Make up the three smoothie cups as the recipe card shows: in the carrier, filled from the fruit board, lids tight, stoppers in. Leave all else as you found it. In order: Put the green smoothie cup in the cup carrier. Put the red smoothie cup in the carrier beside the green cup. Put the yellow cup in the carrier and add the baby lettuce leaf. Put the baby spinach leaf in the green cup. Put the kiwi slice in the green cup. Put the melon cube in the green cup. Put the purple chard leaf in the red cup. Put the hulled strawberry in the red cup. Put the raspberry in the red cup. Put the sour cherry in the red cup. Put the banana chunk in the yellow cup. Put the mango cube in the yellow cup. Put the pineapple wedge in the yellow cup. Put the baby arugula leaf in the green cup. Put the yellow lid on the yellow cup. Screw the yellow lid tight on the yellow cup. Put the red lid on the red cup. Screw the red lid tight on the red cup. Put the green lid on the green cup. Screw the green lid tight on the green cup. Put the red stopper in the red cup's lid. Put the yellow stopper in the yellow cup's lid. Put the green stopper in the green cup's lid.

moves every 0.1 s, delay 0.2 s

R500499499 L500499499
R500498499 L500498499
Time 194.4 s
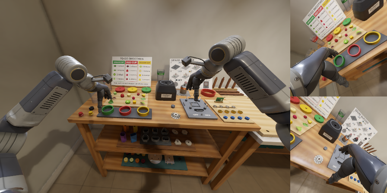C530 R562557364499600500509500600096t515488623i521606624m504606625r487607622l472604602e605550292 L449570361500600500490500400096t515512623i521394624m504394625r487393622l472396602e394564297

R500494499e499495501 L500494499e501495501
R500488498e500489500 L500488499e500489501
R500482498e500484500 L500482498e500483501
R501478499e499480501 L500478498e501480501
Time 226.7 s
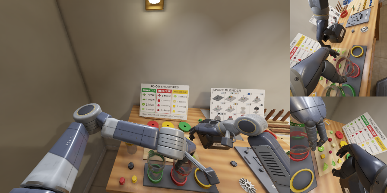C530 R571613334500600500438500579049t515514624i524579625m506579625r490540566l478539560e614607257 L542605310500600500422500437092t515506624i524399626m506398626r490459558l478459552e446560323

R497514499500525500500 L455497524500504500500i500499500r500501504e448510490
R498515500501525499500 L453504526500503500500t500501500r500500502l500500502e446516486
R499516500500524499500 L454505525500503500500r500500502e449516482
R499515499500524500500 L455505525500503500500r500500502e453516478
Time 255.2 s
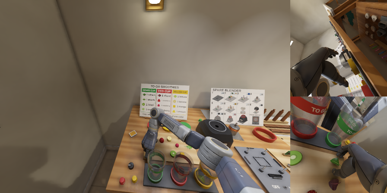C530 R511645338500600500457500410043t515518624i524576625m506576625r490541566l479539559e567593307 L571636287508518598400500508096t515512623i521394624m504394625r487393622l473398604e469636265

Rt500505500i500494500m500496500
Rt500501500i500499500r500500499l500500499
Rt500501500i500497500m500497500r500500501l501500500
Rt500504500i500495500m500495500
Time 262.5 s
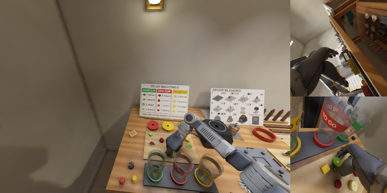C530 R544645338500600499413500450031t515524625i524570626m506570625r490540564l479539558e600600288 L571636287508518598400500508096t515512623i521394624m504394625r487393622l473398604e469636265

R499488499501501500500
R499475499501503500500m500497499r500501498l500501498
R498462498500507500500
R497453497500510500500e508484503
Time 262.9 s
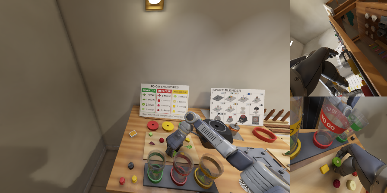C530 R544640337500600500412500452030t515525625i523569625m506569626r490540562l479539556e601599287 L571636287508518598400500508096t515512623i521394624m504394625r487393622l473398604e469636265

R495450495500511500500e509482502
R492451493500512500500e508483502
R487453490500513500500e507484502
R482455485500515500500
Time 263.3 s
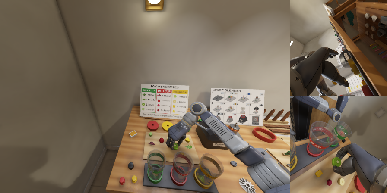C530 R541616335500600500405500470029t515525625i523569625m506569626r490541561l479540555e605592288 L571636287508518598400500508096t515512623i521394624m504394625r487393622l473398604e469636265

R475462479499516500500
R469470475499517500500
R465480471500516500500
R463489468500514500500e499495503
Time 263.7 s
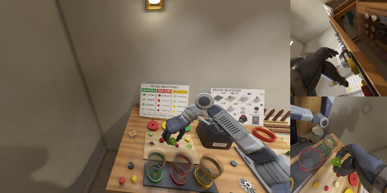C530 R530601326500600500400500494029t515525625i523569625m506569626r490541561l479540555e606587288 L571635287508518598400500508096t515512623i521394624m504394625r487393622l473398604e469636265

R463499469500514500500e497497504
R466508472500515500500e497502503
R478518482499512501500e499508498
R491523492499509501500
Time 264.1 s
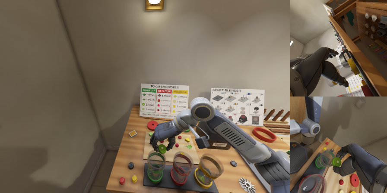C530 R515602314501600500401500515029t516525625i523569625m506569626r490541561l479540555e605586290 L571636287508518598400500508096t515512623i521394624m504394625r487393622l473398604e469636266

R498515498
hold
R499500499
hold
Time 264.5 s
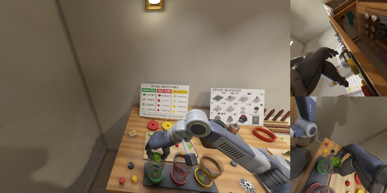C530 R514607313500600499402500521029t516525625i523569625m506569626r490541561l479540555e606589288 L571635287508518598400500508096t515512623i521394624m504394625r487393622l473398604e469636266

Rt499505499i500498500
hold
Re504492499
Re511477498
Re515467497
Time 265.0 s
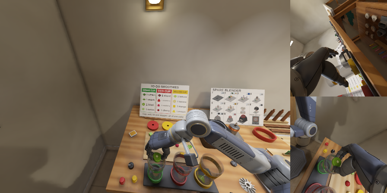C530 R514607313500600499402500521030t515525625i524569626m506569626r490541561l479540555e607588288 L571635287508518598400500508096t515512623i521394624m504394625r487393622l473398604e469636266

Re513464497
Re511462496
Re508463496
R500500499e506461494
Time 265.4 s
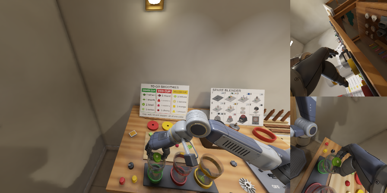C530 R514607313500600500402500521030t515525625i524569626m506569626r490541561l479540555e612572287 L571636287508518598400500508096t515512623i521394624m504394625r487393622l473398604e469636266

Re503461494
Re501468495
hold
hold
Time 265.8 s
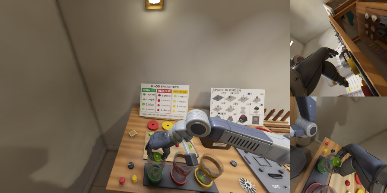C530 R515607313500600500402500521030t515525625i524569626m506569626r490541561l479540555e613556284 L571635287508518598400500508096t515512623i521394624m504394625r487393622l473398604e469636266

hold
R499499499t501504499
R499498499t501502500i500499500m500499500
Rt500499500i500501500m500501500
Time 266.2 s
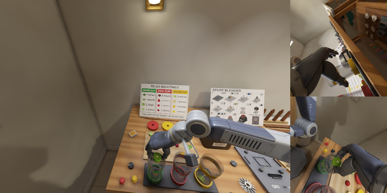C530 R515607313500600500402500521030t515525624i524569626m506569626r490541561l479540555e613555284 L571636287508518598400500508096t515512623i521394624m504394625r487393622l473398604e469636266

R498497499500501500500t500498500i500502500m500502500
R498488500500503500500t499497500i500503500m500503500e498489499
R498479504500505500500t499500500i500501500m500500499
R498483520500511500500t500498500i500502500m500502500r500500502l500500501
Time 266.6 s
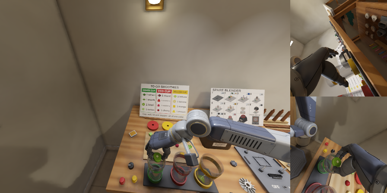C530 R514606313500600499402500522033t515523625i524571626m506571626r490541561l479540555e613553284 L571636287508518598400500508096t515512623i521394624m504394625r487393622l473398604e469636266

R497494536500515499500l500499502
R497507544500515499500m500502500l500499504e486494514
R496515546501513500500r500500502e485500516
R496518547501513500500e486506517
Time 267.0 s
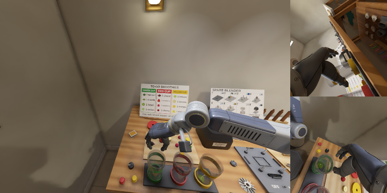C530 R514601325500600499408500539037t515521625i524573626m506573626r490541563l478540556e609549288 L571636287508517598400500508096t515512623i521394624m504394625r487393622l473398604e469636266

R496519547501513500500r500500502l501500501e484507518
R497520546501513500500e482507518
R497520546501513500500e480508518
R496521546501513500500r500499501e479511518
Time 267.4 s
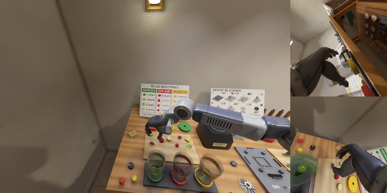C530 R513609346500600499417500556038t515521625i524573626m506573625r490541565l479539559e602551295 L571636287508518598400500508096t515512623i521394624m504394625r487393622l473398604e469636265

R496523544501513500500e477512518
R497530537501514500500
R497536528501514500500
R498535516501512500500
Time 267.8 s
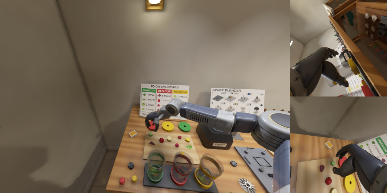C530 R512622367499600499432500574038t515521625i524573626m506573625r491540566l479539559e592556303 L571635287508518598400500508096t515512623i521394624m504394625r487393622l473398604e469636265

R499529506501509499500e491508505
R499517500e494502503
R499505499501501500500
hold
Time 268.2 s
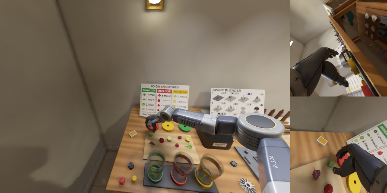C530 R511634372500600499443500582038t515521625i524573626m506573625r491540566l479539559e587560306 L571635287508518598400500508096t515512623i521394624m504394625r487393622l473398604e469636265

hold
R499514499
R499527498t500505500i500494500m500496500
R499527498t500506500m500495500
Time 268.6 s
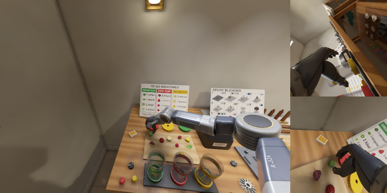C530 R511635372500600500443500582038t515521625i524573626m506573625r491540566l479539559e587562306 L571635287508518598400500508096t515512623i521394624m504394625r487393622l473398604e469636265

R499518499i500493500m500495500
R500509499t500505500i500493500m500495500
R500503498t500505500i500493500m500495500
Rt500505500i500493500m500495500
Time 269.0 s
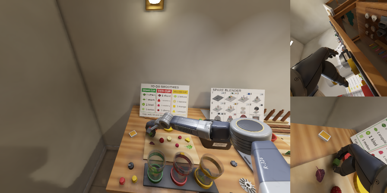C530 R511645372500600500443500582026t515526625i524567626m506568625r491540566l479539559e586567306 L571635287508518598400500508096t515512623i521394624m504394625r487393622l473398604e469636265

Rt500500499i500498499m500495500
R499500499t500500499m500498500
R499498499t501507498i499495498m500499499e498495501
R499488499500501500500i499495499r499500498l500500498
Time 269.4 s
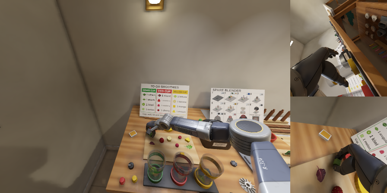C530 R511645372500600500443500582020t514527625i524562626m506563626r491540566l479539559e586567307 L571635287508518598400500508096t515512623i521394624m504394625r487393622l473398604e469636265

R499475498r500500497
R500463491500503500500t501506499l500500497
R500457482500504500500r500500497e509469493
R500459471500504500500m500498499r500501498l500501498e512466489
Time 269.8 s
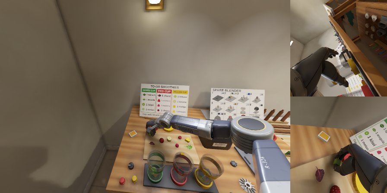C530 R512636370500600500445500583019t514529624i524562626m506564625r490540563l479539557e588561305 L571636287508518598400500508096t515512623i521394624m504394625r487393622l473398604e469636265

R501465463499504499500e514468486
R502470459499504499500e512470485
R501472457500503500500e512472483
R501473456500503500500e513482484
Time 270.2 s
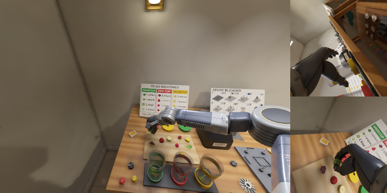C530 R512621358500600500449500586019t514529624i524562626m506564625r490541561l479540555e594546300 L571636287508518598400500508096t515512623i521394624m504394625r487393622l473398604e469636265

R501472456499504500500e517499487
R501472457499504500500e517512491
R501473457499503500500e513513493
R501473457499503500500e510509494
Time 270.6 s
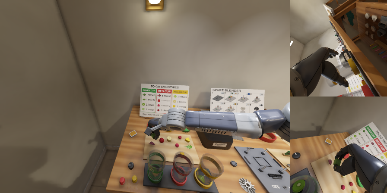C530 R513609339500600500454500589019t514529624i524562626m506564625r490541561l479540555e601543293 L571636287508517598400500508096t515512623i521394624m504394625r487393622l473398604e469636266

R501476457499504500500e506508497
R500491458500505499500e501511504
R500509463500505499500
R499521478499504500500
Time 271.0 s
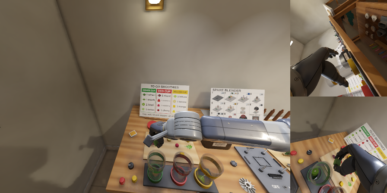C530 R514598321499600500460499592019t514529624i524562626m506564625r490541561l479540555e604547292 L571636287508518598400500508096t515512623i521394624m504394625r487393622l473398604e469636266

R499524491499503500500
R498516497
hold
hold
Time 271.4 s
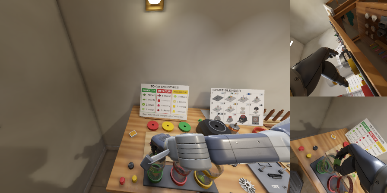C530 R515607312500600500465500594019t514529624i524562626m506564625r490541561l479540555e602550295 L571636287508518598400500508096t515512623i521394624m504394625r487393622l473398604e469636265

R499499499
Rt501504499i500497499m500499500r500500499
R499499500t500501500i500499500r500500499
Rt500499500i500501500m500501500r500500501
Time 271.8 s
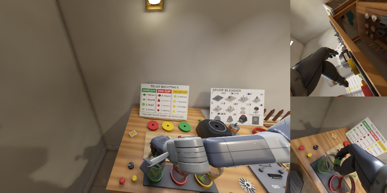C530 R515608312500600500465500594019t514529624i524562626m506564625r490541561l479540555e602550295 L571636287508518598400500508096t515512623i521394624m504394625r487393622l473398604e469636266

R499499499t500498500i500502500m500502500r500500501
R499497499t500497500i500504500m500504500
R499491504500501500500t500496500i500505500m500505500
R498486512500502500500i500505500m500503500r500500502l500500502e499492498
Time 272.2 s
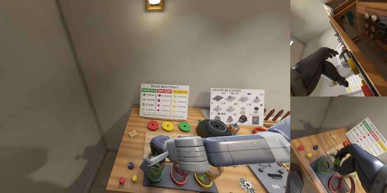C530 R515607312500600500465500594022t514527624i524563626m506565625r491541562l479540555e602550295 L571636287508518598400500508096t515512623i521394624m504394625r487393622l473398604e469636266

R496490527500502500500t501491500i499511500m500509500e497496501
R495496542500503500500t501493500e494503506
R495500549500504500500r499500502l500500502e492506509
R495502550501504500500e489506510
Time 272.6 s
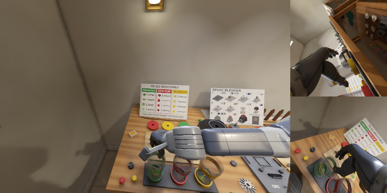C530 R514603322500600500468500595037t515520625i524573626m506572625r491541563l478540557e601549296 L571635287508517598400500508096t515512623i521394624m504394625r487393622l473398604e469636266

R495509547501504500500r500500502e489510511
R496518543501504500500e487514512
R496530535501505500500l500499501e487518512
R497539526501505500500e487522511
